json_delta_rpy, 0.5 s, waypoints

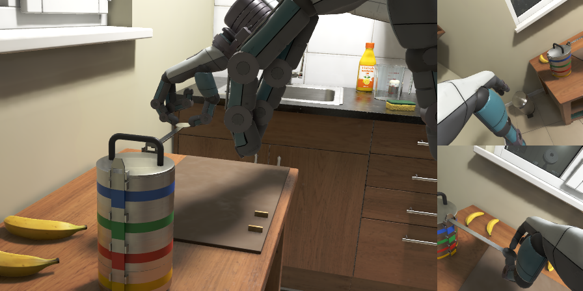R 727 -104 217, 3 12 -99, 100 -7 2, 9, tips 25 36 134, 27 76 136, 9 56 79. L 502 499 364, 0 0 -100, -100 0 0, 119, tips 22 14 152, 30 -130 154, 6 -130 154. Base. Camera 564 862 447, 9 -96 -26, -99 -10 5

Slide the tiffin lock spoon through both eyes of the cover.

{"right": {"position": {"x": 10.2, "y": 100.0, "z": 0.1}, "rotation": {"roll": -0.1, "pitch": -0.4, "yaw": -1.0}, "grip": 0.00, "thumb": {"thumb_x": 0.7, "thumb_y": 9.4, "thumb_z": -3.7}, "index": {"index_x": 1.3, "index_y": -8.3, "index_z": -4.2}, "middle": {"middle_x": 0.0, "middle_y": 0.1, "middle_z": 0.6}}, "left": {"position": {"x": -0.2, "y": 0.1, "z": -0.2}}}
